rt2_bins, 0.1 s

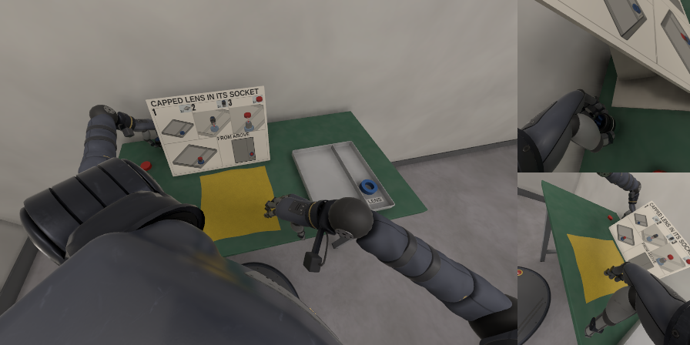R 284 78 124, 1 0 -100, 0 100 0, 96, tips 15 -12 123, 21 106 124, 4 106 125, -13 107 122, -28 104 102. L 308 731 46, 0 -1 -100, -100 10 0, 31, tips 15 -23 124, 21 -69 126, 3 -69 126, -12 -63 122, -28 -65 110. Base. Head 36 56. Camera 108 42 636, 45 33 -83, 58 -81 0

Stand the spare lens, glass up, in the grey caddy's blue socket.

0 128 128 128 128 128 128 0 128 128 128 128 128 128 128 128 128 128 128 128 128 128 128 121 127 143 128 128 128 211 128 128 128 128 128 128 128 128 128 128 128 128 128 128 128 128 128 128 128 128
